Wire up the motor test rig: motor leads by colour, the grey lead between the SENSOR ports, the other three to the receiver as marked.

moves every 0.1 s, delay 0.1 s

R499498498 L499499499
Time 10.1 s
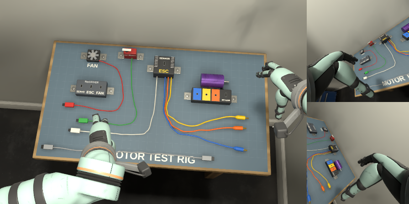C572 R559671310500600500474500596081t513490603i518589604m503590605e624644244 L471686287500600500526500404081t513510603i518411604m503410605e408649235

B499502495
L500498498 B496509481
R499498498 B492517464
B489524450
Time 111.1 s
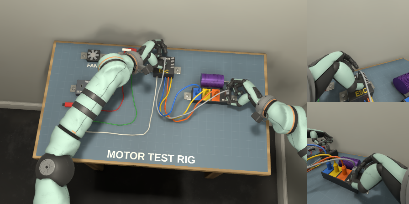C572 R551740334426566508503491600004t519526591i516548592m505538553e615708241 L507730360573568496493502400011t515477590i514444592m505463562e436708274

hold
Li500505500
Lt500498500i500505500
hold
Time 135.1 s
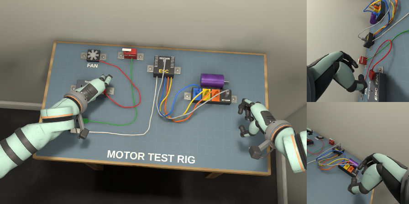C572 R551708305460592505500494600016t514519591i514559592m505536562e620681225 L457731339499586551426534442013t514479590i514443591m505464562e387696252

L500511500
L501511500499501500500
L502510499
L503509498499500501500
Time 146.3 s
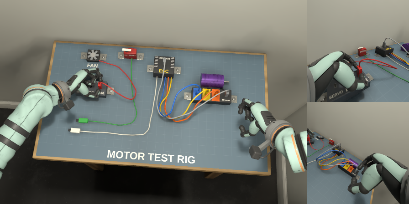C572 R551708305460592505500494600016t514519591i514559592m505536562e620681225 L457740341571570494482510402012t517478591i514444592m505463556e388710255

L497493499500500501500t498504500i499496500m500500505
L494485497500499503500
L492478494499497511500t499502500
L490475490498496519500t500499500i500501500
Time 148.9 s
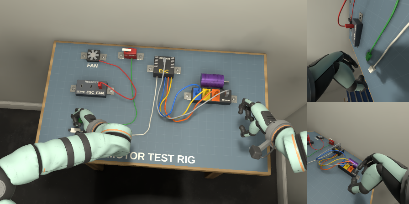C572 R551708305460592505500494600016t514519591i514559592m505536562e620682225 L439737308431570482525500403015t514480591i514442592m505463562e416670261

hold
L497504499
L495510498
L496512498
L497511499
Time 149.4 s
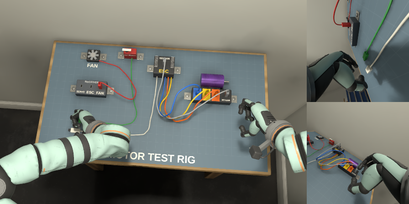C572 R551708305460592505500494600016t514519591i514559592m505536562e620682225 L438741308431570482525500403015t514480591i514442592m505463562e415672262

L497511499500500499500
L498511498
L499508498
L499505499
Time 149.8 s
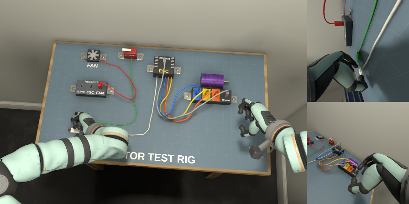C572 R551708305460592505500494600016t514519591i514559592m505536562e620682225 L437746307432571482525499403015t514480591i514442592m505463562e415675263

hold
hold
L500499499t500498500i500503500
Lt501496500i501505500
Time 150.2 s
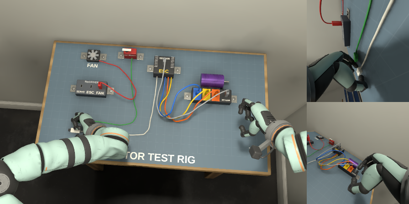C572 R551708305460592505500494600016t514519591i514559592m505536562e620682225 L437747308432571482525499403015t514480591i514442592m505463562e415676263

Li501505500
Lt501496500i501506500
Lt500497500i500506500
Li501506500
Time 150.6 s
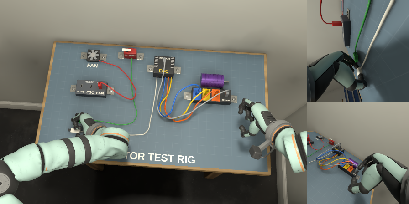C572 R551708305460592505500494600016t514519591i514559592m505536562e620682225 L437747308432571482525500403008t515476591i515447592m505463562e415676264

Lt500498500i501506500
Lt500497498i501505497
Lt501487492i503514490m500500498
Lt503478486i505521482m500500497
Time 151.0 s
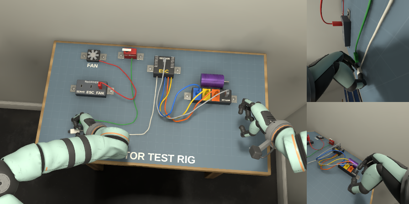C572 R551708305460592505500494600016t514519591i514559592m505536562e620682225 L437747308432571482525500403005t515474590i515451592m505463562e415676264

Lt503477486i505521482
Lm500500497
Lt503477485i505522481m500500497
hold
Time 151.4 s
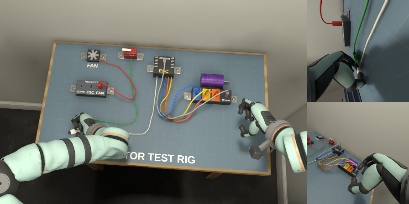C572 R551708305460592505500494600016t514519591i514559592m505536562e620682225 L437747308432571482525499403003t515473590i515451592m505463559e415676264

Lm500500497
hold
L499496499t502480488i505520484m500500497
L499489500t501484490i503517487
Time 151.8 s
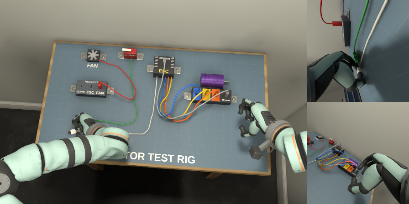C572 R551708305460592505500494600016t514519591i514559592m505536562e620682225 L437747308432571482525499403003t516473590i516451592m506463556e415676264

L499482502501500496500t501489493i503514490m500500498
L499479503502501489500t500493496i502510494m500500498
L498478504502503483500t499498498i501506496m500500498
L498479507502504482500t499499499i501505497m500499498
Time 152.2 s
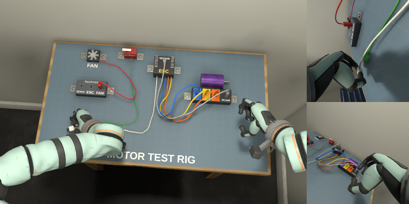C572 R551708305460592505500494600016t514519591i514559592m505536562e620682225 L437740309440579484523498403003t516473590i515451592m506463553e410673260

L498482509502503482500i501504497
L499484511502503481500m500499500
L499485513502503482500t499499500
L499486514502503482500
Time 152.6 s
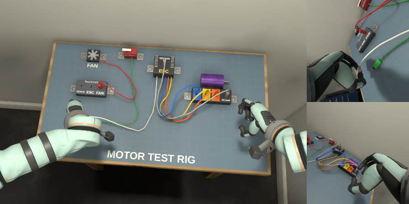C572 R551708305460592505500494600016t514519591i514559592m505536562e620682225 L438733314464593489517495402004t515474590i516451591m506462552e398675254

L500487514503503482500i500503498m500500501
L500489515503503482500t500498499i501504498
L500491516502503482500t500497498i501505497
L500493517502503481500t500496498i501506497
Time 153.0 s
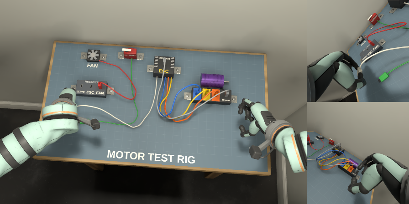C572 R551708305460592505500494600016t514519591i514559592m505536562e620682225 L438729321490599493511494401005t515474590i516451591m505462553e391678250

L500495517503503481500t500495498
L501496517503503482500t500494498i501507496
L501498517502503482500
L501500517502503482500t501492497i502510496
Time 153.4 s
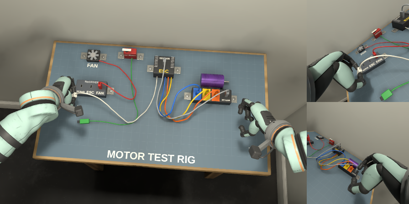C572 R551708305460592505500494600016t514519591i514559592m505536562e620682225 L440727330518598495505494400004t515474590i515451591m505462553e387683248

L501502517503503482500
L502504517503503481500t501491497i502510495
L503507516502503481500
L503510514502503482500
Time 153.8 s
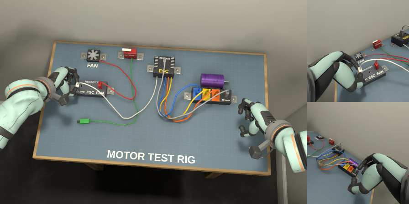C572 R551708305460592505500494600016t514519591i514559592m505536562e620682225 L442728338545589497499497400004t515474590i516452592m505462553e386689250

L502512510503503482500
L502513505503503481500
L501510501502502486500
L500504499501501494500t501492497e501509502
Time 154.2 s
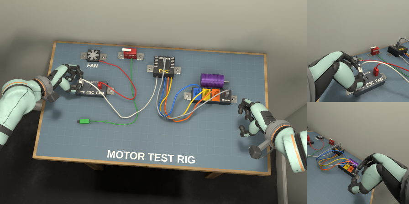C572 R551708305461592505500494600016t514519591i514559592m505536562e620682225 L443734342567574497494501400004t515474590i517452592m505462553e385700251

Lt501495498i500506496e502501502
Lt500497499i499505497
Li500505497
hold
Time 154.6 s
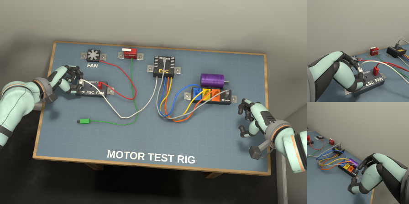C572 R551708305460592505500494600016t514519591i514559592m505536562e620682225 L443734342569572497493502400005t515474590i515452592m505462553e385702251

L501498499500500499500
L505498499500500498500
L510499498499500498500
L512500498498501498500
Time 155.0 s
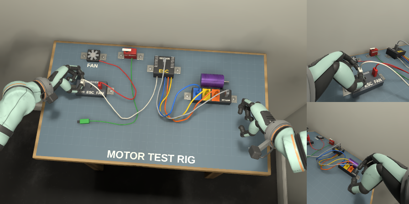C572 R551708305461592505500494600016t514519591i514559592m505536562e620682225 L445734342570571496493501400005t515474590i515452592m505462553e385702251

L512500499499501498500
L508501499500500498500
L502502498
L500502498500500500500
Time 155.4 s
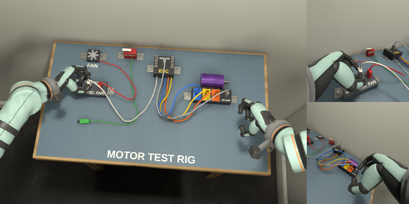C572 R551708305460592505500494600016t514519591i514559592m505536562e620682225 L449735342572569495493500400005t515474590i515452592m505462553e386703253

L500502499
L500502499
L500501499
L500501499
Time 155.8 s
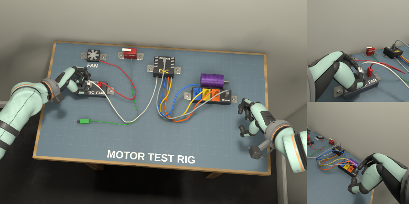C572 R551708305460592505500494600016t514519591i514559592m505536562e620682225 L449737342572569495493500400005t515474590i515452592m505462553e386704253

L500501499
L500501498
L500502498
Lt501495498
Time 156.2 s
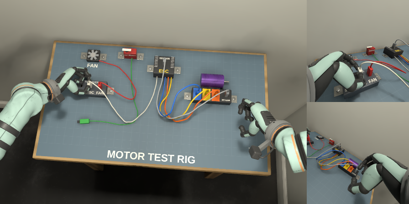C572 R551708305460592505500494600016t514519591i514559592m505536562e620682225 L449738342572569495493500400005t515474590i515452592m505462553e386704253

Lt500494498i501506497
Lt500493497i501507496
Lt500492497i501508496
Lt500491496i501509495
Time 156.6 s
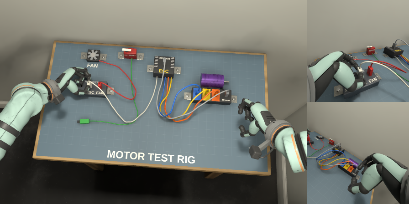C572 R551708305460592505500494600016t514519591i514559592m505536562e620682225 L449738342572569495493500400005t516474590i515452592m505462553e386705253

Li502509495
hold
L501500499t501484492i503515490m500500501
L502500499t502476485i505522482
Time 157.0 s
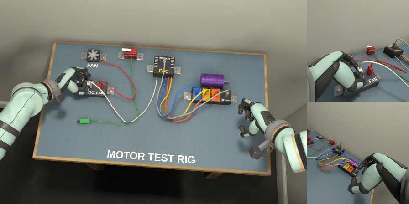C572 R551708305460592505500494600016t514519591i514559592m505536562e620682225 L449738342572569495493500400004t516474590i516452592m505462553e386705253

Lt503474483i505524479
L501501499501501500500t503473483
L501502499502503500500t503473482m500500499
L501504499502503500500
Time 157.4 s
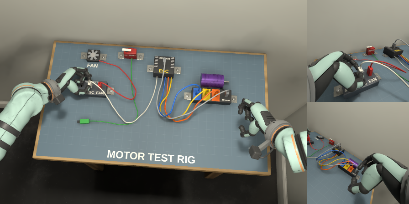C572 R551708305460592505500494600016t514519591i514559592m505536562e620682225 L449738342572569495492501400004t516474590i516452592m505462554e386705253

L501504499501503500500i506525478
L501505499501503500500
L501505499501502500500
L501506498501502500500
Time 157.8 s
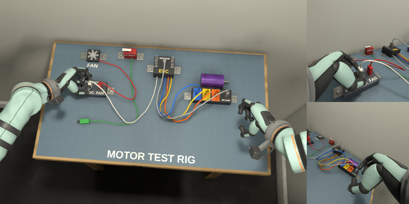C572 R551708305460592505500494600016t514519591i514559592m505536562e620682225 L449739342572569493487503401004t517473591i515452592m505462553e387707253

hold
L500503498501500500500
hold
hold
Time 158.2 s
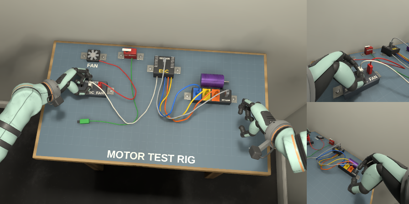C572 R551708305460592505500494600016t514519591i514559592m505536562e620682225 L449739342572569494486505401004t517473591i515452592m505462553e386708253

L501504499
L500505499501501500500
L500506499
L501507499500500500500
hold
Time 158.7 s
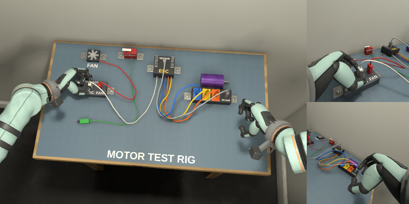C572 R551708304460592505500494600016t514519591i514559592m505536562e620682225 L449740342572569494486507401004t517473591i515452592m505462553e386709253

hold
L501505499
L501503499
L501501499
L501500499t501479486i505520485
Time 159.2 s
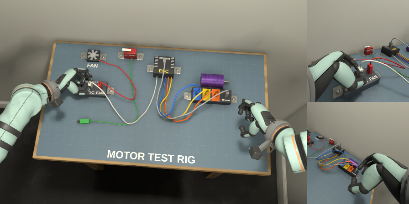C572 R551708305460592505500494600016t514519591i514559592m505536562e620682226 L449740342572569494486506401004t517473591i515452592m505462553e386709253

Lt500492496i501508496
Lt500501500i500499500
hold
Lt500502500i500498500
Lt500503500i500497500
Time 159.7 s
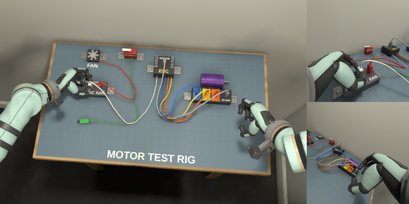C572 R551708305461592505500494600016t514519591i514559592m505536562e620682225 L449740342572569494486506401005t517475591i515451592m505462553e386709253

Lt499505500i499493500m500500501
Lt498505500m500501505
Lt498501500m500502506
Lt498498500i500499500m500501506
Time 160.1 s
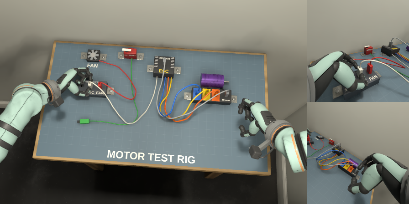C572 R551708305460592505500494600016t514519591i514559592m505536562e620682225 L449740342572569494486506401013t517479591i515445592m505462554e386709253

L499497498t498501500i499497500m500500505
L497492498500500501500i500497500
L495485498500500504500m500500503
L494480496501499511500
